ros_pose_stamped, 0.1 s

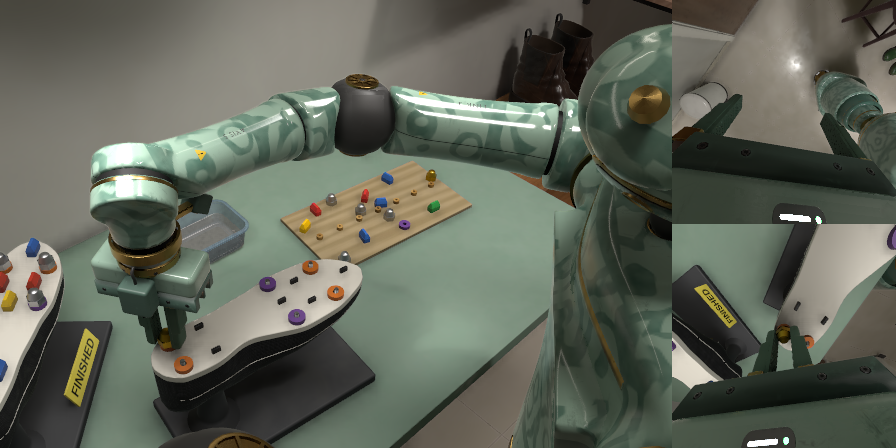R 564 22 186, 0 1 -100, -100 0 0, 18. L 202 580 300, 0 0 -100, 0 -100 0, 110. Base. Camera 273 466 787, 16 -74 -66, -97 -23 2
right_pose: {position: {x: 0.5644, y: 0.0221, z: 0.1860}, orientation: {x: -0.707, y: 0.708, z: 0.002, w: 0.003}}
right_gripper: {position: 0.0184}
left_pose: {position: {x: 0.2024, y: 0.5800, z: 0.3002}, orientation: {x: 1.000, y: 0.000, z: -0.001, w: 0.000}}
left_gripper: {position: 0.1100}
base: {forward: 0.0000, left: 0.0000, turn_left: 0.000}

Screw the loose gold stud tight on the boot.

right_pose: {position: {x: 0.5641, y: 0.0217, z: 0.1861}, orientation: {x: -0.650, y: 0.760, z: 0.005, w: 0.001}}
right_gripper: {position: 0.0327}
left_pose: {position: {x: 0.2020, y: 0.5796, z: 0.3005}, orientation: {x: 1.000, y: 0.000, z: 0.000, w: 0.000}}
base: {forward: -0.0001, left: -0.0001, turn_left: 0.000}
